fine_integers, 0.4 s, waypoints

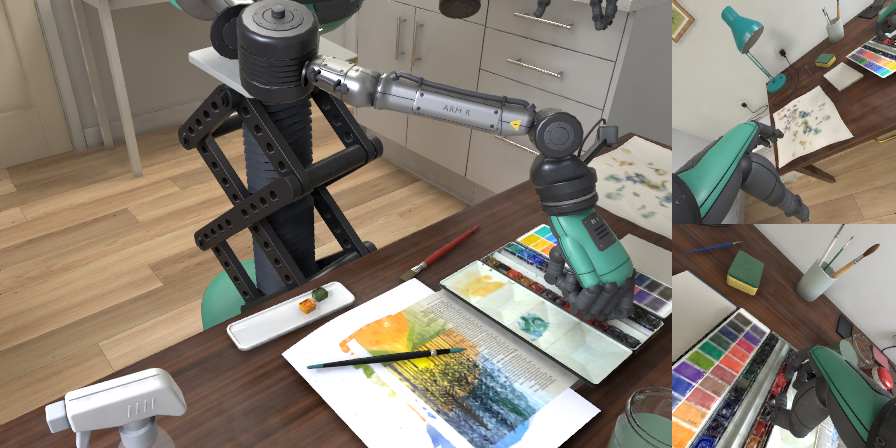R 692 -152 791, -18 2 -98, 98 -11 -18, 11, tips 18 29 106, 18 65 108, 6 43 74, -10 41 65, -22 40 59. L 407 331 999, 0 0 -100, -100 0 0, 96, tips 15 12 123, 21 -106 124, 4 -106 125, -13 -107 122, -28 -104 102. Base. Camera 863 -753 1270, -58 60 -55, 72 69 0
69194,-15240,79075,-22414,-19978,1796,1074,1769,2854,10614,1758,6508,10784,649,4348,7379,-993,4058,6548,-2153,3975,5874,40698,33055,99890,22194,-22202,-29,9600,1505,1200,12308,2111,-10568,12423,401,-10622,12529,-1255,-10689,12155,-2815,-10438,10222,0,0,0

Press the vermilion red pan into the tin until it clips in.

68652,-15180,78391,-22238,-19829,2133,1078,1764,2863,10605,1713,6455,10771,648,4355,7396,-998,4033,6558,-2114,3957,5886,40682,33020,99905,22195,-22205,-28,9600,1502,1200,12308,2112,-10568,12423,401,-10622,12529,-1256,-10689,12155,-2816,-10437,10222,5,10,2
